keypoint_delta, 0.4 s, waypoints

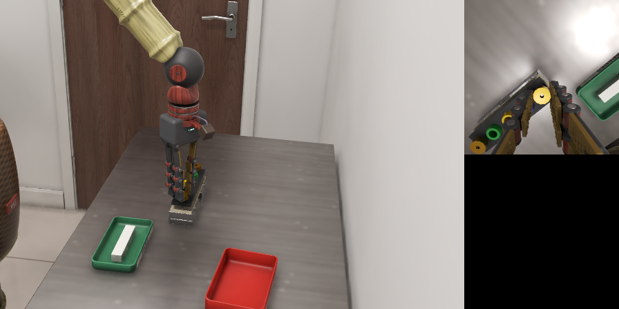R -75 657 1144, 1 100 0, -73 0 -68, 24. Camera 747, 2 45 90, 100 -5 0

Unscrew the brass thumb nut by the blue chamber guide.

R501500500495500523504499479
